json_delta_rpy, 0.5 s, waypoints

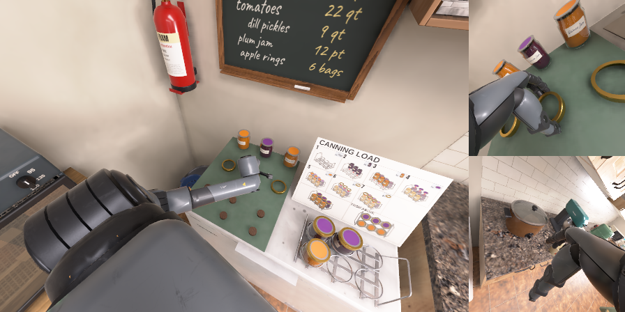R 429 -500 443, 2 -1 -100, 82 -57 2, 96, tips 17 -13 122, 29 106 123, 6 107 125, -18 107 121. L 557 310 25, -1 1 -100, -91 -42 0, 69, tips 17 -3 123, 27 -88 125, 6 -89 125, -13 -40 67. Base. Camera 110 50 740, 51 43 -75, 65 -76 0

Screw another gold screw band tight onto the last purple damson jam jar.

{"right": {"position": {"x": -0.2, "y": -0.1, "z": 0.0}, "rotation": {"roll": 0.0, "pitch": 0.0, "yaw": 0.2}}, "left": {"position": {"x": 1.2, "y": 1.0, "z": 3.9}, "rotation": {"roll": -0.7, "pitch": 0.0, "yaw": 0.0}, "grip": 0.53, "thumb": {"thumb_x": 0.8, "thumb_y": -18.5, "thumb_z": 0.0}, "index": {"index_x": -0.4, "index_y": 6.0, "index_z": -0.1}, "middle": {"middle_x": 0.0, "middle_y": 8.6, "middle_z": -0.9}, "ring": {"ring_x": 0.0, "ring_y": 0.0, "ring_z": -5.1}}}
